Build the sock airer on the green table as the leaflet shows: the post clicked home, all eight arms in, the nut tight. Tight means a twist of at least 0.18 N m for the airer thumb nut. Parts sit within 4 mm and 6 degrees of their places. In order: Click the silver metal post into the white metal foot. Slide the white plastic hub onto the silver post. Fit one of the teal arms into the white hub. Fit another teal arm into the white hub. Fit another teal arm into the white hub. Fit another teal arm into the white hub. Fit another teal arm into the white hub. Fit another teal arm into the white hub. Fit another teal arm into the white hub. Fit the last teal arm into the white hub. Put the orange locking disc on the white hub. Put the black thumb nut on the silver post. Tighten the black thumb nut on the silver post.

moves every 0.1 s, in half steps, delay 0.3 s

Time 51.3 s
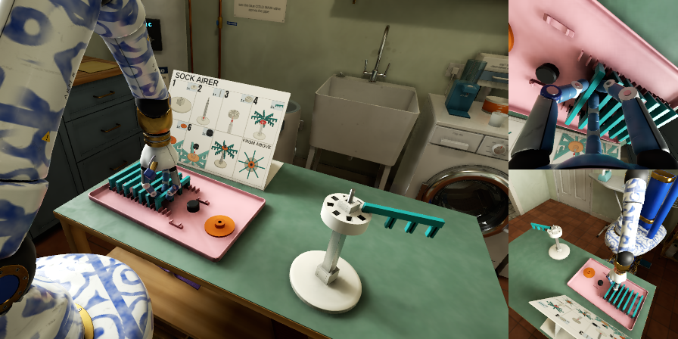C532 R446618401500600500411500546013t500483647i510506648m487508646e447497344

Rt500523487i475483478m524486483
Ri478484480m519488486
R499494499t500522487i478483481m518488487
R499478499m519487485
R501456499500502500500
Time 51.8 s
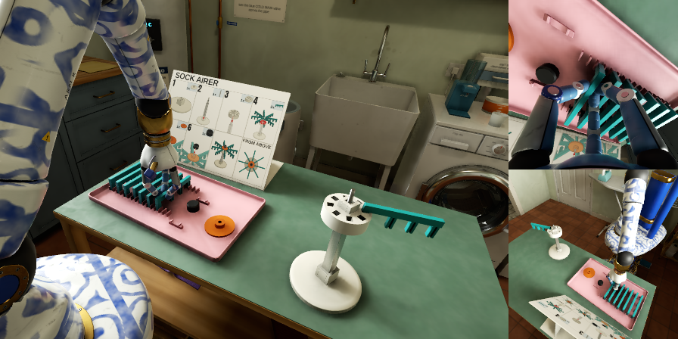C532 R446618401500600500411500546004t500485646i504505646m493505643e447497344

R514436492500508500500
R531424484500518500500
R556422466499532499500
R579424452499542499500
R589426445499548499500
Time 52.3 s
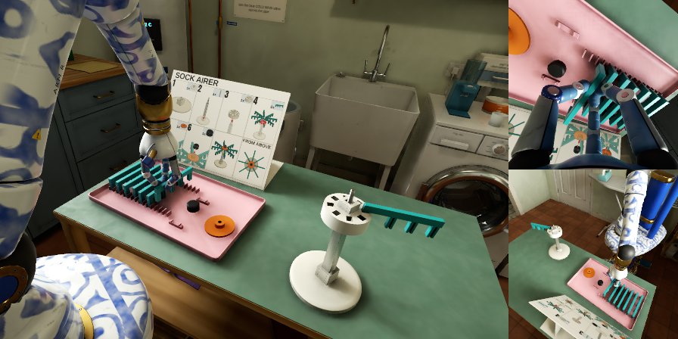C532 R448607400500600501413500550004t500485646i504505646m493505643e447494338

R590428444499550499500i479483482
R590430444499552499500
R590428444499552499500
R590428444499550499500
R590426444499550499500
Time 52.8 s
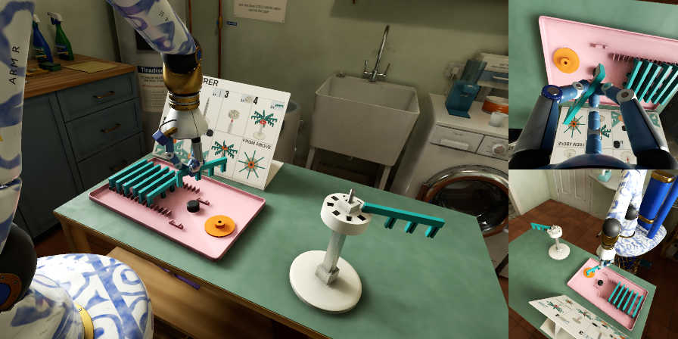C532 R469588387501600500439500579004t500485646i504505646m493505643e446485322

R589428445497550497500
R589428445497550497500i480482482
R589430445499550499500
R590432444500550497500
R593436444499550496500
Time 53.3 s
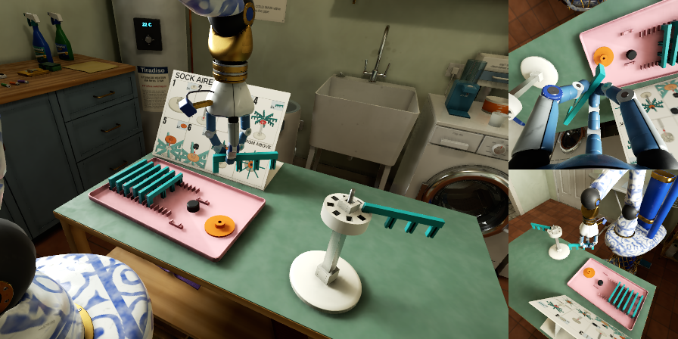C532 R492569373502600499481501598004t500485646i504505646m493505643e445482311

R595438443497550497500
R596444441499550499500
R599452438499552499500
R605470436497552497500
R605494436497552497500
